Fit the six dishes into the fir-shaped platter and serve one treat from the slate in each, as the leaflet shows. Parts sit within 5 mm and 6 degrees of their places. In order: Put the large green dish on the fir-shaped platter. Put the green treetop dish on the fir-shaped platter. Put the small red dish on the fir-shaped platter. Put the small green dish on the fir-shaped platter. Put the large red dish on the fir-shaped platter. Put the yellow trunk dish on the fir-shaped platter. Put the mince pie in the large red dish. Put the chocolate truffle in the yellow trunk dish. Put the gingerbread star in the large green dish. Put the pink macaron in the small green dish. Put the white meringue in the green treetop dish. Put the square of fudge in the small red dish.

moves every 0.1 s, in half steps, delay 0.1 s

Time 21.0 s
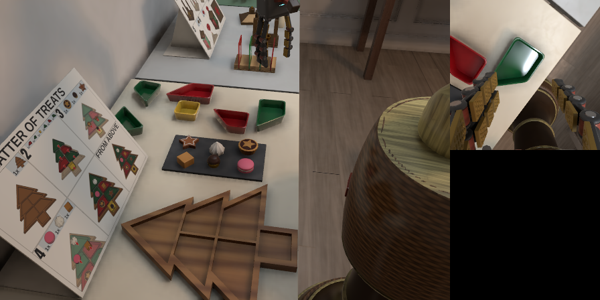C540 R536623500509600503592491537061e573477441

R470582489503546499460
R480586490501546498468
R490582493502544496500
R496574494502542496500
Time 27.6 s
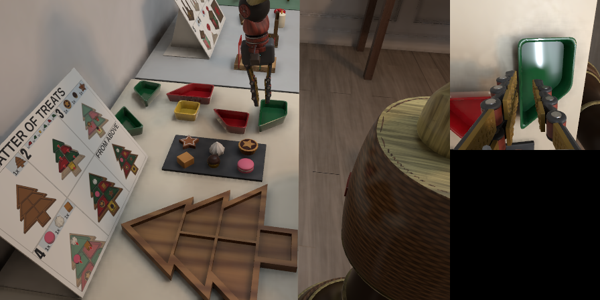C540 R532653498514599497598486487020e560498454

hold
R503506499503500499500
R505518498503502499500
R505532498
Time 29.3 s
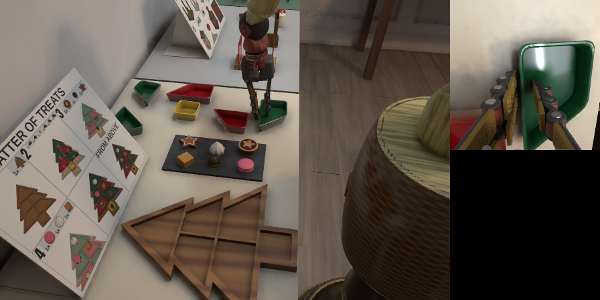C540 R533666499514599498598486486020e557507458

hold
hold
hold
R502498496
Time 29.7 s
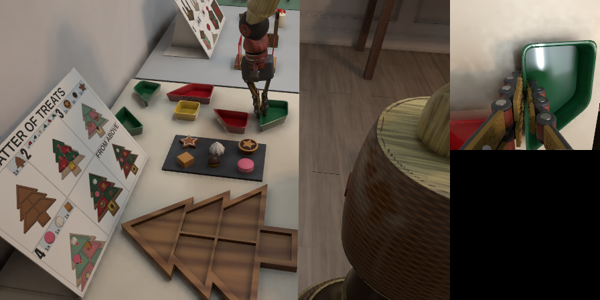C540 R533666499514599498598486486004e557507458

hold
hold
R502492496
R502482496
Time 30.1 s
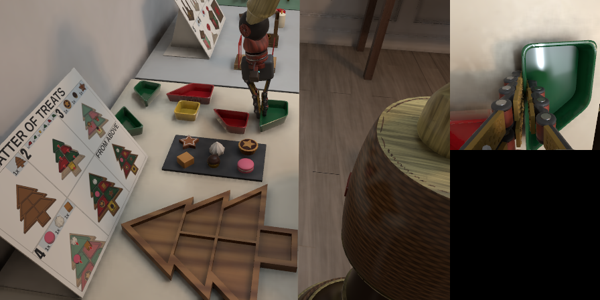C540 R533666498514599498598486486004e557507458

R500462496500498500500
R499440493500496500500
R498434477500488500500
R496442451500472500500
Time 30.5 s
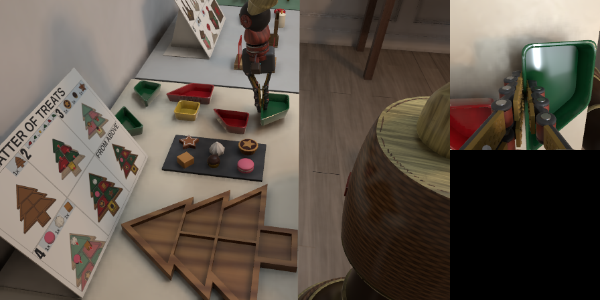C540 R532654495513599500599487493004e560499453

R494460428501454498500
R493474418499440497500
R494486416498434499500
R493492418498432499500
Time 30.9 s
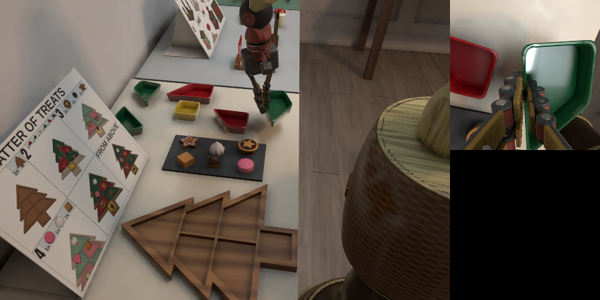C540 R531650478513599506592486537004e559490441

R494494416498432499500
R494494416498432499500
R494496414498432499500
R494496416498432499500
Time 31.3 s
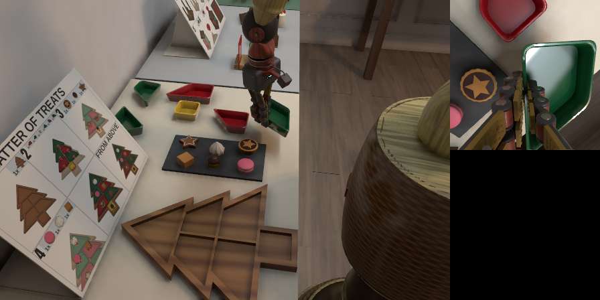C540 R529650462509599512566485573004e557486429

R494496416498430499500
R493496418500430500500
R494498416500432500500
R494498416498432499500
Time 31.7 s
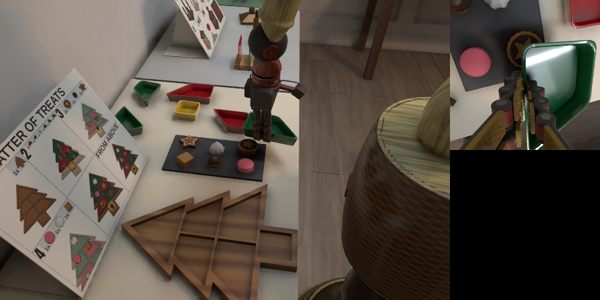C540 R527650443503599516520484597004e557483416

R495498417498432499500
R494498419497432501500
R495496417497432501500
R495496417500432500500
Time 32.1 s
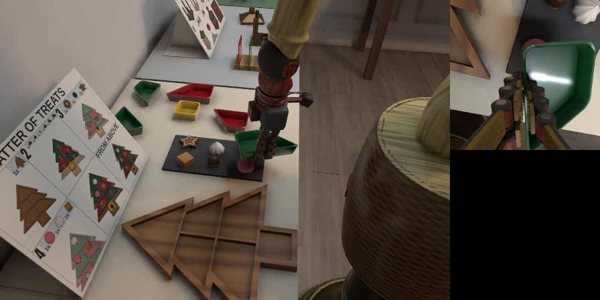C540 R525650422494599515463484592004e559482405

R494498419500432500500
R493498418497432501500
R493500418497432501500
R494502419497430501500
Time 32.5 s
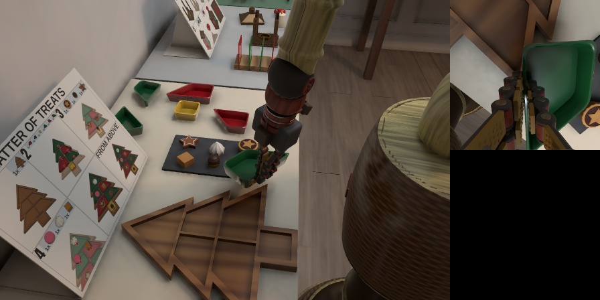C540 R524650406489599511427484566004e561482395

R494506423497432501500
R496510433499436502500
R496514451499446502500
R498514474497462501500
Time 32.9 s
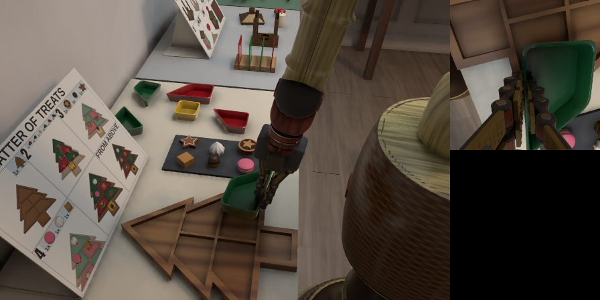C540 R523653391485599505405484525004e562484388

R498510490497480501500
R500502500500492500500
R502496501
hold
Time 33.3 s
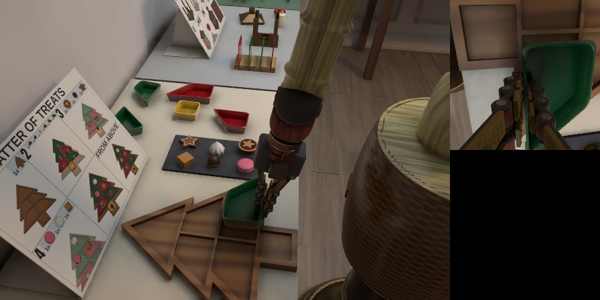C540 R522654390485599503402484516004e561486388

hold
hold
hold
R504498506
hold
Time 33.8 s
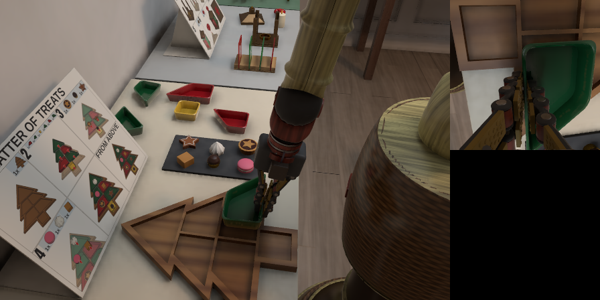C540 R522655390485599503402484516004e561486388

hold
hold
R494502495499502497500
R488512489498502495500
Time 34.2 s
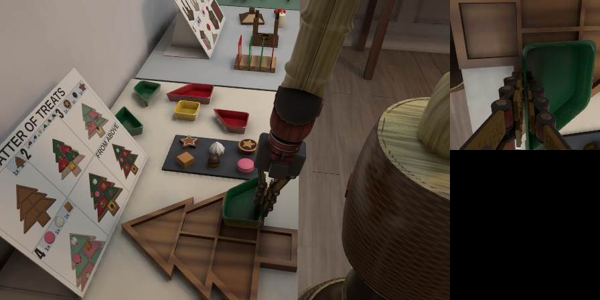C540 R522655390485599503403485516004e559486388

R491526491500502496500
R499532497
R506524501
R505512503
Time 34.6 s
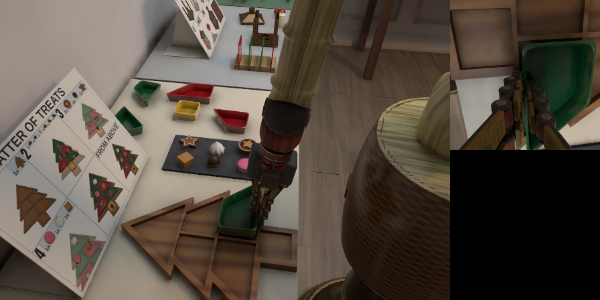C540 R520661389488599503402488517004e554492387

hold
R502502501
hold
hold
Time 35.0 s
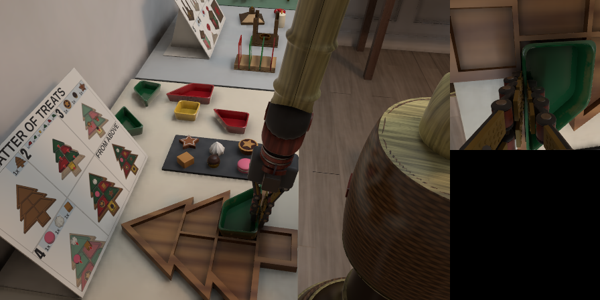C540 R520662389488599502402487517004e554492387

R502496501
hold
hold
R502498501499500502500
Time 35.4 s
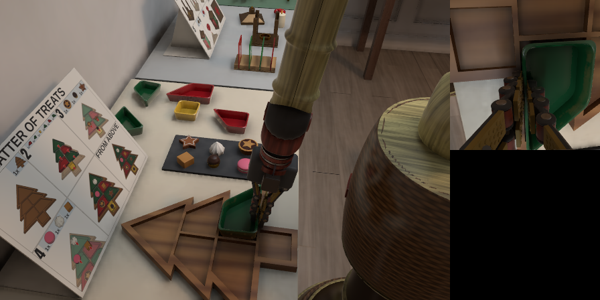C540 R520662389488599503402487517004e554492387

R502498501499500502514
R502498501500500500500
hold
hold
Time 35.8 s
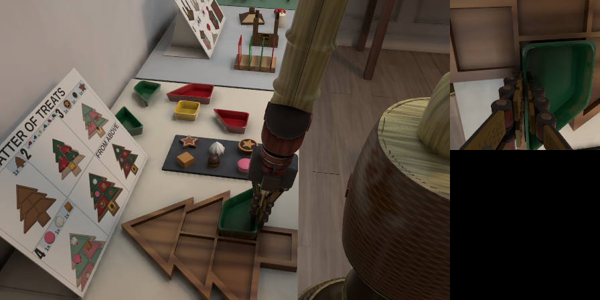C540 R520662389488599502402487517004e554492388

hold
hold
hold
hold
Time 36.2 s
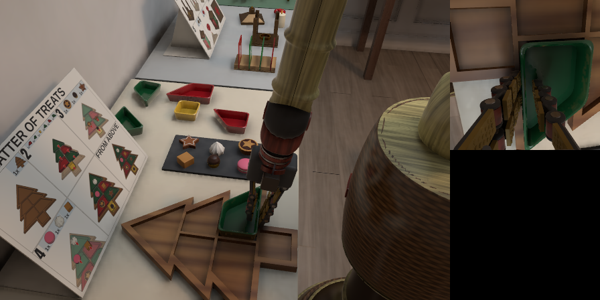C540 R520662389487599502402487517019e554492387

hold
R504500500
hold
Re496504500
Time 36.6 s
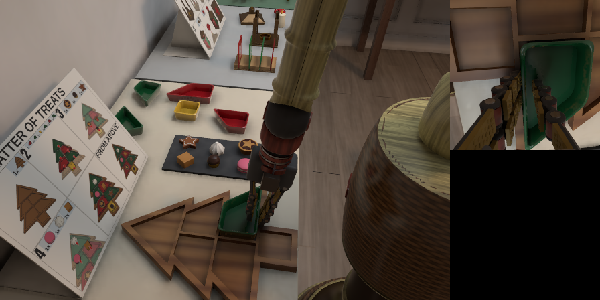C540 R520662389487599502402487517019e554492387

Re496504500
Re496504500
Re496504500
Re496504500
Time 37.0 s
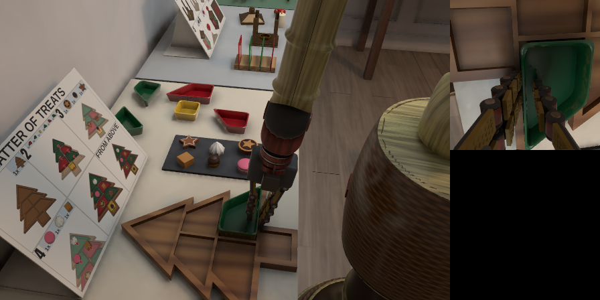C540 R520662389487599502402487517019e554492387

Re496504500
Re496504500
hold
R504494500e496500500
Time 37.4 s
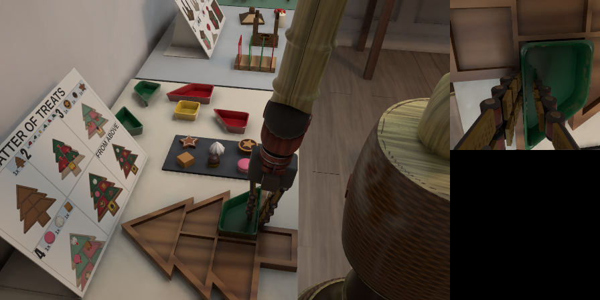C540 R520662389487599502402487517019e555492387

R504482502e501490498
R498460508
R485434521500498500500
R464430544500494500500
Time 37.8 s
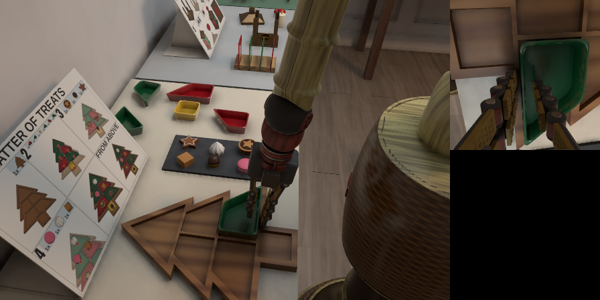C540 R519656390487599503402487517020e554484389

R439452572500488500500
R424478592499482497500
R414492602501478498500
R404496617500472500500e515542568
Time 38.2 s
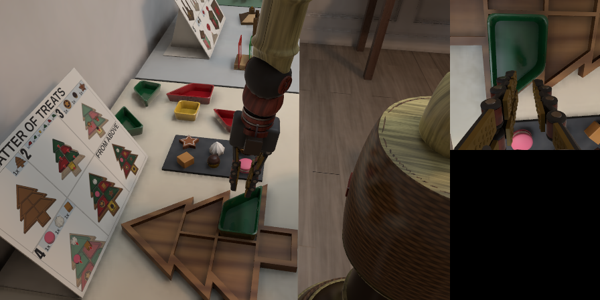C540 R508647402487599501401487510020e540476399

R392504631500470500500e536570570
R400506626496470495500e543580560
R390490628496470491500e496554574
R382486651498464486500e486560585
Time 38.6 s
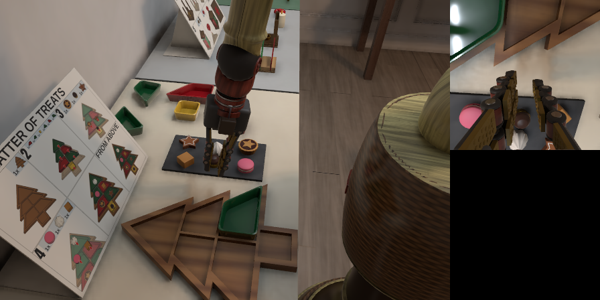C540 R492649418480598500402480496020e538483410

R372480689505460482500e478564601
R378488721509458478500e468580612
R382490736514458480500e468590612
R393496719514462485500e467598600
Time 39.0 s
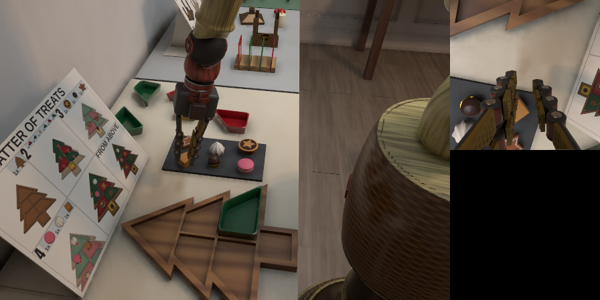C540 R471647436481598491404480478020e533493425

R411498648508472493500e473588570
R421496590508476497500e507640513
R421494585510476498500
R416500599510474498500e486670522
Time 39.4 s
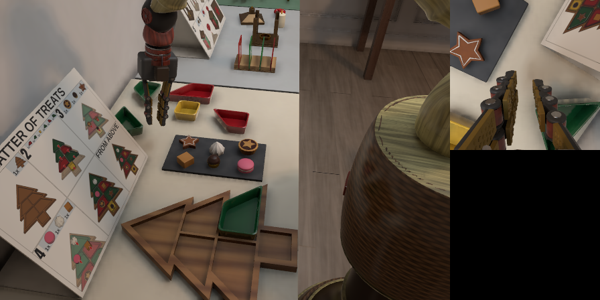C540 R451646469485598490411483457020e529506437

R411514603509474496500e481692524
R430528585508476493500e483694516
R450514562511480492500e483652507
R474500534513488491500e481590497
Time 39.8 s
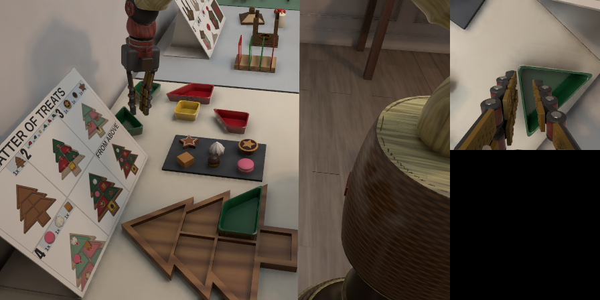C540 R438650484484598486418479446020e527531444

R493506510e479562489
R500506500514498489500e482546482
Re485534477
Re484538478
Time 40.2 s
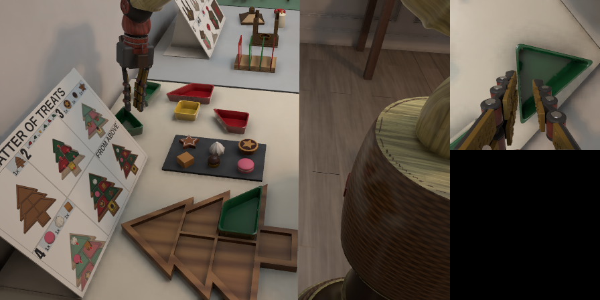C540 R436651486484598485420478444020e526534445

Re484538478
Re483538480
Re483538480
Re462484494
Re476472512
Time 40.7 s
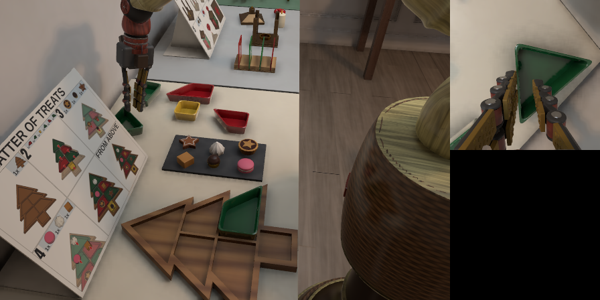C540 R436651486483598486420478444020e525531446

R504500497500500500500e504540497
hold
R508488493496500503500
R508476488495500506500
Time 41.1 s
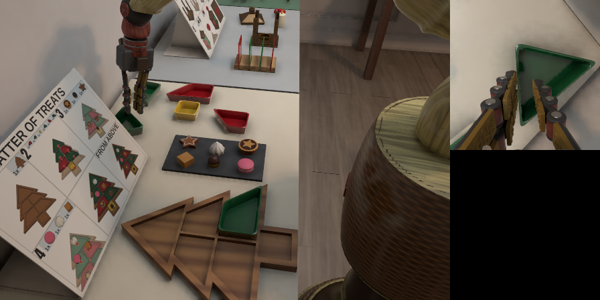C540 R436652486484598485420478444020e526533445

R510486476489498512500
R498476470489496526500
R490460470493498535500
R491454478500502540500
